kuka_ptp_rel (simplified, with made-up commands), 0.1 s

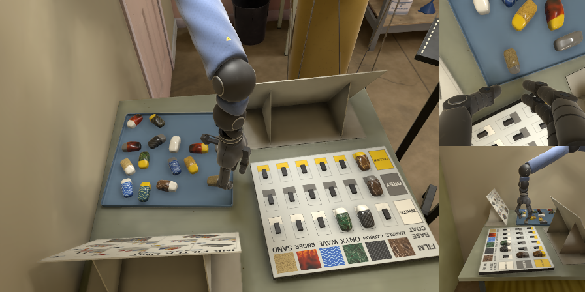R joints 100 50 -124 82 -65 10 -31, 824 -517 78, -1 1 -100, -89 45 1, 40, tips 0 -32 176, 15 30 178, -15 30 178. Torso joints 844. Base. Camera 1343 -518 886, -61 -4 -79, 2 100 -6

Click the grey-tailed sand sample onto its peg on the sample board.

PTP_REL {A1 -0.08, A2 0.98, A3 -0.29, A4 -0.08, A5 0.30, A6 -0.04, A7 -4.71}
GRIP(40.4)
